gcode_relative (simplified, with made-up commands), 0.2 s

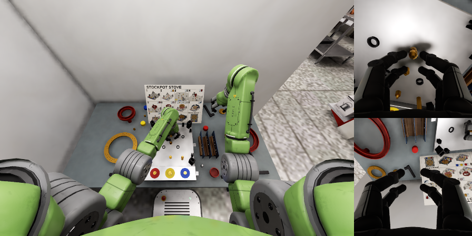R 528 -231 320, 28 -2 -96, 7 100 0, 30, tips 18 -23 146, 18 23 147, -18 23 147, -18 -23 147. L 486 37 59, 0 0 -100, 30 -96 0, 23, tips 18 20 147, 18 -20 147, -18 -19 147, -18 19 146. Base. Head 0 55. Camera 106 -1 831, 57 0 -82, 0 -100 0

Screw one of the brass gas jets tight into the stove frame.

T1 G91 G1 X0.0 Y0.0 Z0.0 A0.0 B0.0 C0.0 S30.0
T2 G91 G1 X0.0 Y0.0 Z0.0 A0.0 B0.0 C-0.2 S21.2
T2 M100 (thumb) 0.0 -2.5 0.0
T2 M100 (index) 0.0 2.4 0.0
T2 M100 (middle) 0.0 2.7 0.0
T2 M100 (ring) 0.0 -1.6 0.4
